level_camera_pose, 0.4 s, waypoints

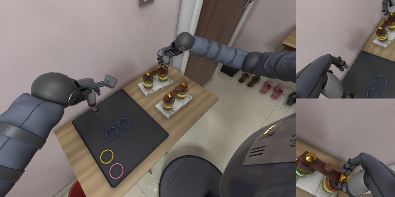R 71 511 585, 0 100 0, -51 0 86, 21, tips 15 27 125, 24 63 126, 6 64 125, -10 42 56, -22 42 51. L -198 393 265, 0 100 0, 27 0 -96, 64, tips 15 -7 124, 24 -86 126, 6 -86 126, -10 -40 66, -21 -38 59. Base. Camera 645, -3 82 57, 100 3 0
R518628396500600500449500586021t500500500i500500500m500500500r500500500l500500500 L450598316500600500527500404064t500500500i500500500m500500500r500500500l500500500 B500500500

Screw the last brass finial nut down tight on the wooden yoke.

R518628396500600500403500524029t500498500i500506500m500504500r500500503l500498505 L451598316500600500527500404064l501500499
